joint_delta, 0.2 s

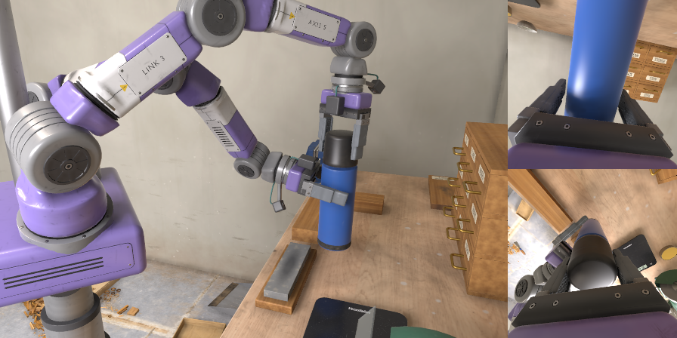R joints -17 51 -24 57 -3 79 164, 573 -175 276, -7 -2 -100, 30 -95 0, 73. L joints -54 81 -45 96 -16 -63 34, 586 -184 185, 69 -70 -21, 71 70 0, 94. Torso joints 355. Camera 57 -859 530, 39 86 -33, 91 -42 -1

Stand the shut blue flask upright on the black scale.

R521501499462500528478490 L493484498555500464487500
